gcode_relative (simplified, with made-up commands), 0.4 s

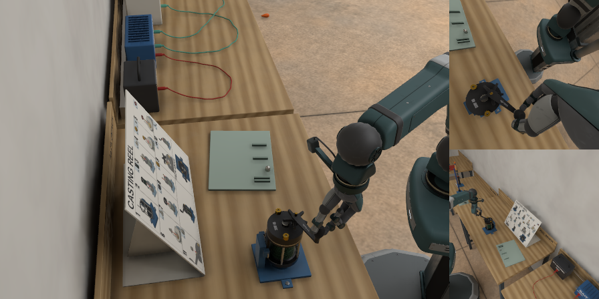R 400 382 196, 45 36 -82, -63 -52 -58, 12, tips 16 27 125, 16 63 125, 6 45 63. Base. Camera 457 1038 969, 17 -73 -66, -97 -22 0

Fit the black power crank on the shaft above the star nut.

G91 G1 X0.7 Y0.0 Z-0.6 A-0.4 B0.1 C0.0 S19.1
M100 (thumb) -2.3 -15.8 2.4
M100 (index) -1.2 15.0 2.5
M100 (middle) 0.0 0.0 1.0
